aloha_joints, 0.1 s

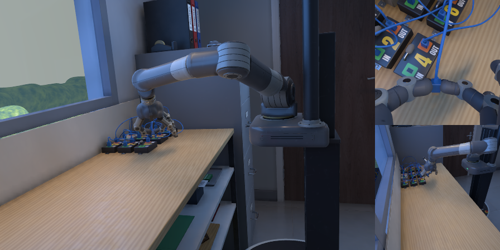R joints -78 68 -86 104 -114 -72 -24, 596 94 88, 19 -45 -87, -89 -46 5, 9, tips 0 -19 157, 30 94 176, 0 13 160, -30 94 176. Torso joints 707. Base. Camera -11 1330 378, 33 -92 -19, -94 -32 -9
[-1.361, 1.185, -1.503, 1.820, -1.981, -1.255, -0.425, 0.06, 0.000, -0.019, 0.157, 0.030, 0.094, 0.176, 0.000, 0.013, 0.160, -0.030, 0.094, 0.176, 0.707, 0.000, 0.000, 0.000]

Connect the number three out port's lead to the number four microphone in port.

[-1.358, 1.380, -1.532, 1.686, -2.059, -1.326, -0.112, 0.00, 0.000, 0.000, 0.145, 0.030, 0.094, 0.176, 0.000, -0.019, 0.135, -0.030, 0.094, 0.176, 0.707, 0.000, 0.000, 0.000]
